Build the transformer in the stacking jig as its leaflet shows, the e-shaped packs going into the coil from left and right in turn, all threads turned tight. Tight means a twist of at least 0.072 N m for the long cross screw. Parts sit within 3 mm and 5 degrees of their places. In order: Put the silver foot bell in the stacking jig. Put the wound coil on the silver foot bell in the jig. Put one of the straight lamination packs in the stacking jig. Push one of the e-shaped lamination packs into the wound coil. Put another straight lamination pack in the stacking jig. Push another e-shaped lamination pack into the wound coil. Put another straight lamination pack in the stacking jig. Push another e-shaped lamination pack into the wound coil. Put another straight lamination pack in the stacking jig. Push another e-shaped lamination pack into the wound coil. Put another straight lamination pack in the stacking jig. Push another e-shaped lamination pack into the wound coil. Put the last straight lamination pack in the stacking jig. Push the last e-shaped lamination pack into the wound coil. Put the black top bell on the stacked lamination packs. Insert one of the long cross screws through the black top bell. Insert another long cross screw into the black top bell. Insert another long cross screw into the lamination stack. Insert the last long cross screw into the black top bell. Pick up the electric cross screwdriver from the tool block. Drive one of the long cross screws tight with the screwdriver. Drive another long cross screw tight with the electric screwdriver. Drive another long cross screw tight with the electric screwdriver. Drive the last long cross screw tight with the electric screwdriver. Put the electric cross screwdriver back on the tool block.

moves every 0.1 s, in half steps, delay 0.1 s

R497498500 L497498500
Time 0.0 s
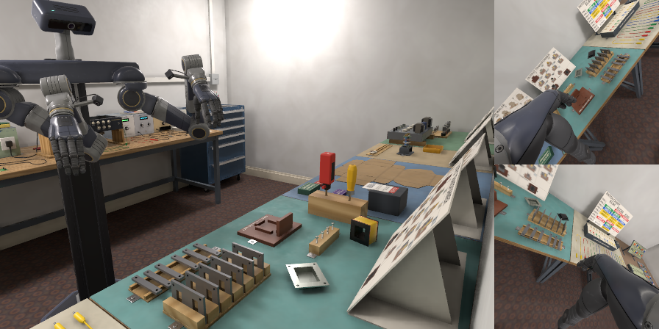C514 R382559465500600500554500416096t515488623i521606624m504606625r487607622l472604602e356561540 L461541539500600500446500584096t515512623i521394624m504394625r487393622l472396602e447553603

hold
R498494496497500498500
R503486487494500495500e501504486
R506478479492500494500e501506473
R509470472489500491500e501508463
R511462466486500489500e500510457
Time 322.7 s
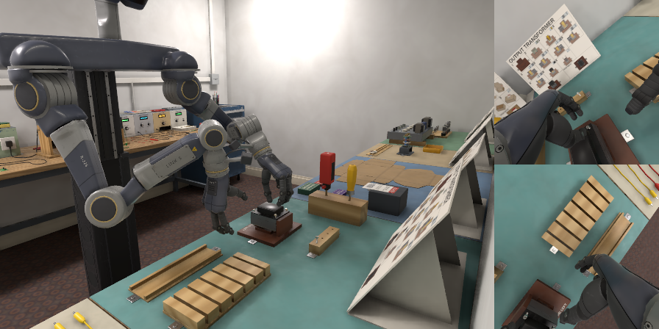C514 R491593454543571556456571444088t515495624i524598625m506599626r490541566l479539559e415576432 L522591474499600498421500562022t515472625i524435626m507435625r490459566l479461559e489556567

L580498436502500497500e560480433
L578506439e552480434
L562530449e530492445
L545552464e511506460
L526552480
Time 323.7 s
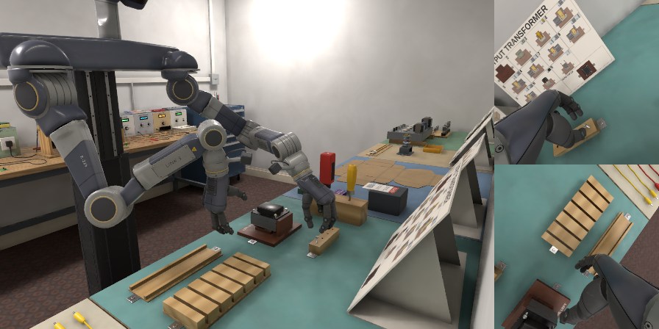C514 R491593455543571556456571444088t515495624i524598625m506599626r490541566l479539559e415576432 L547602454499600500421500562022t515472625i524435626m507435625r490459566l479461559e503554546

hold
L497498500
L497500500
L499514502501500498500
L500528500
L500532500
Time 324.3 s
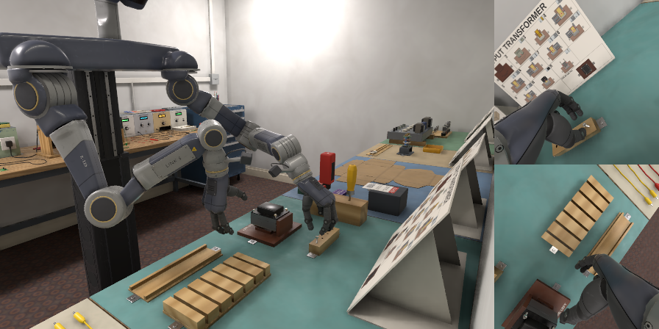C514 R491593454543571556456571444088t515495624i524598625m506599626r490541566l479539559e415576432 L547605454500600500421500561022t515472625i524435626m507435625r490459566l479461559e503554546

L497526500
L497514500
hold
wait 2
L497498500t500493499i499506499m500505500
hold
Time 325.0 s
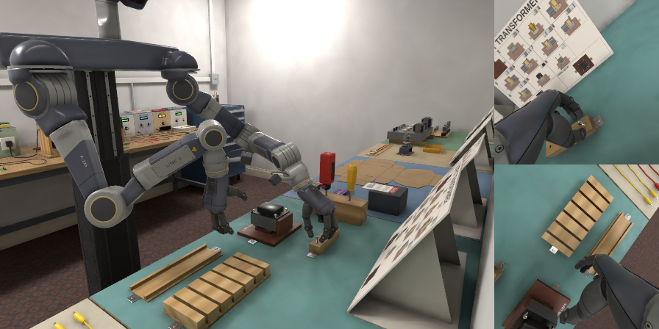C514 R491593454543571556456571444088t515495624i524598625m506599626r490541566l479539559e415576432 L547610454500600500421500562022t515472625i524435626m507435625r490459566l479461559e501557546

Li500506500m500505500
Lt500496500i500504500m500505500
Li500504500m500505500
Lt500497500i500505500m500505500
Lt500496500i500504500m500505500
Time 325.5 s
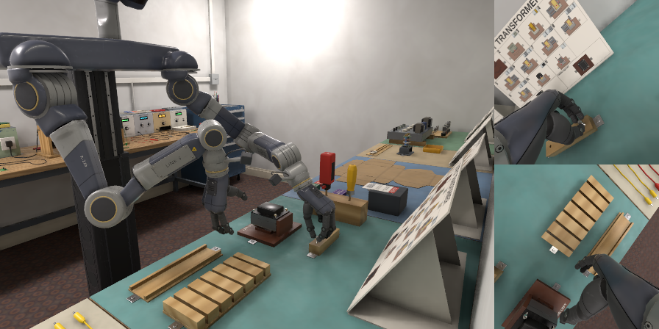C514 R491593454543571556456571444088t515495624i524598625m506599626r490541566l479539559e415576432 L547610454500600500421500562006t515464624i524443625m507443625r490459566l479461559e501557546

Lt500496500i500505500m500505500
Lt500498499i499501499m499501499
Lr500500499l500500499
L497488500r500500498l500500498
L497470500i500501500r500500497e513484500
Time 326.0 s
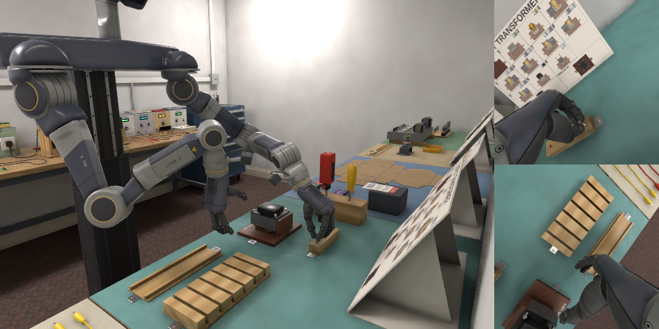C514 R491593454543571556456571444088t515495624i524598625m506599626r490541566l479539559e415576432 L547610454500600500421500562002t515463624i523446625m506446625r490459565l479461559e501557546

L498456499e517478501
L497448500e517478501
L496436499l501499499e517476501
L498418503e522468502
L485418519e515468517
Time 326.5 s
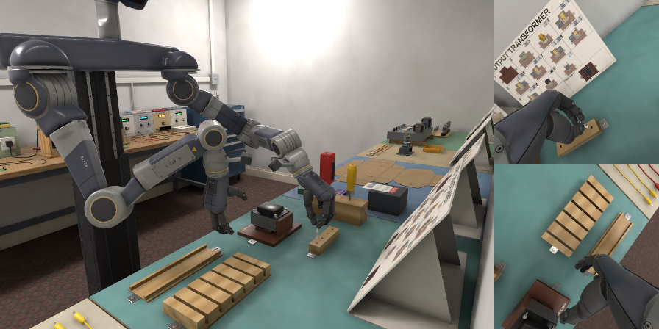C514 R491593454543571556456571444088t515495624i524598625m506599626r490541566l479539559e415576432 L547598454500600500421500561002t515462624i524445626m506446625r490460563l479461557e504552547

L463434547
L448458571
L439482585e454512573
L437496588e441514579
L436500589e430514577
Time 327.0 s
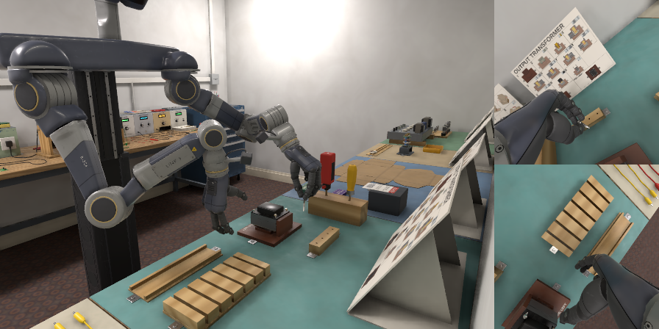C514 R491593455543571556456571444088t515495624i524598625m506599626r490541566l479539559e415577432 L538583468501600500421501561002t515462624i524445626m506446625r490459563l479460557e500549560

L434502588e420510577
L434502588502500501500e408504576
L437502585e402498571
L440504580e397490564
L455512561e417482552
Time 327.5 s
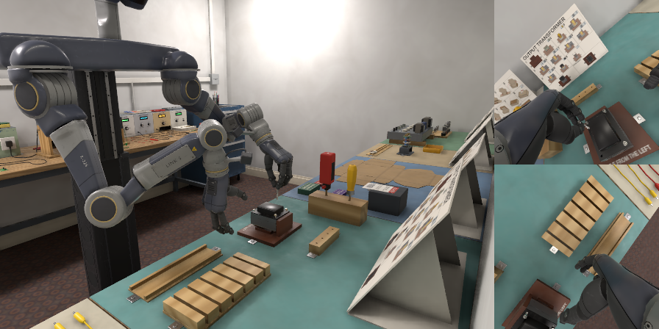C514 R491592454543571556456571444088t515495624i524598625m506599626r490541566l479539559e415576432 L521583492501600500421501561002t515462624i524445626m506446625r490459563l479460557e476551581

L475524532e459474534
L490526510e489478517
L498514503e499488507
hold
hold
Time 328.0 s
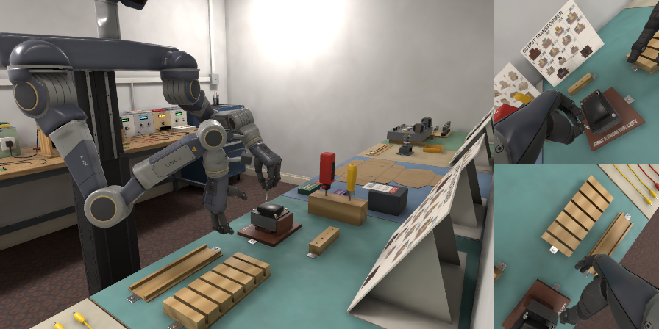C514 R491593454543571556456571444088t515495624i524598625m506599626r490541566l479539559e415576432 L515588501500600500421500561002t515462624i524445626m506446625r490459563l479460557e464547589

hold
hold
hold
L498500499
hold
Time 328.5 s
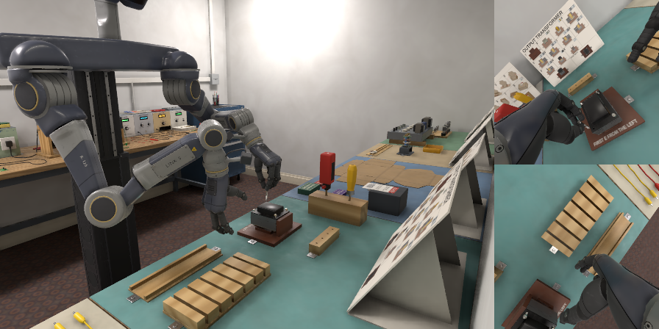C514 R491593454543571556456571444088t515495624i524598625m506599626r490541566l479539559e415576432 L515588501500600500421500561002t515462624i524445626m506446625r490459563l479460557e464547589

hold
L496506499493500499500e512452520
L494516501488500503500e520414536
L494518505489500504500e510436523
L495516504493500502500e498476509
L496514499e500494503
